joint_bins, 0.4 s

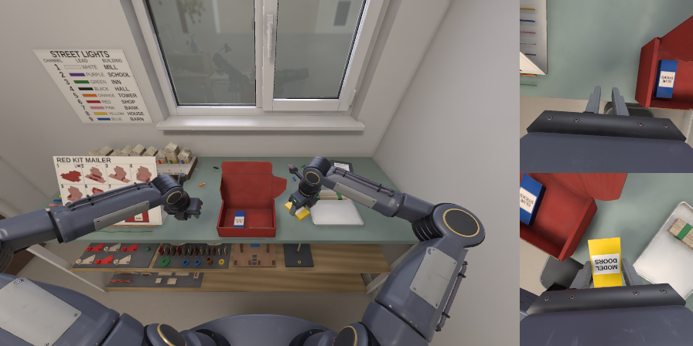R joints 38 56 81 98 -72 85 18, 493 -153 857, 13 10 -99, 60 -80 0, 53. L joints 56 32 70 112 -65 58 41, 470 261 846, 30 -1 -95, -1 -100 0, 20. Torso joints 388. Base. Head 0 40. Camera 58 0 1411, 76 0 -65, 0 -100 0

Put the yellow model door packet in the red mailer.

80 130 106 124 123 126 219 100 128 128 128 128 128 128 128 46 128 128 128 128 128 128
